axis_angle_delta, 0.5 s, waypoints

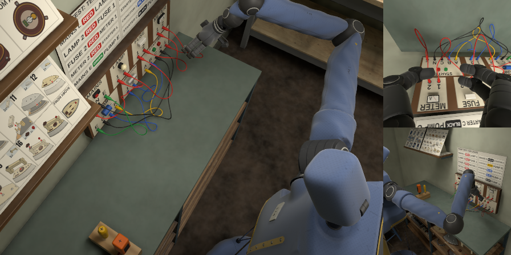R 663 -627 307, 55 3 -84, 10 99 11, 50, tips 0 -37 160, 15 35 161, -15 35 162. Base. Camera 354 366 1489, 12 -47 -87, -92 -37 7

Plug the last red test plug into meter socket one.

position: -1.2 0.1 0.0; rotation: 1.00 -0.04 0.00 3.7; gripper: 5.0; thumb: 0.0 0.0 0.0; index: 0.0 0.0 0.0; middle: 0.0 0.0 -0.1
base: 0.0 0.0 0.0
